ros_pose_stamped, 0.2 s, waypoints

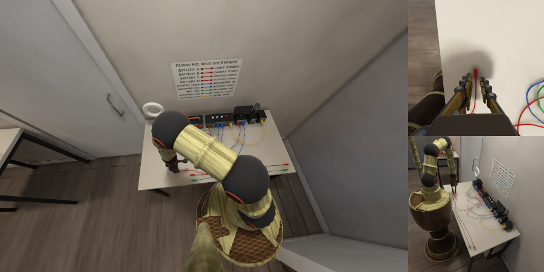R 329 357 53, 0 2 -100, 100 4 0, 20. Base. Head -6 61. Camera 41 190 1051, 48 -6 -88, -11 -99 0
pose: {position: {x: 0.3290, y: 0.3572, z: 0.0528}, orientation: {x: -0.691, y: -0.723, z: -0.007, w: 0.007}}
gripper: {position: 0.0196}
base: {forward: 0.0000, left: 0.0000, turn_left: 0.000}
head: {pan: -0.108, tilt: 1.065}

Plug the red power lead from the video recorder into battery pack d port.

pose: {position: {x: 0.3287, y: 0.3563, z: 0.0371}, orientation: {x: -0.691, y: -0.723, z: -0.007, w: 0.007}}
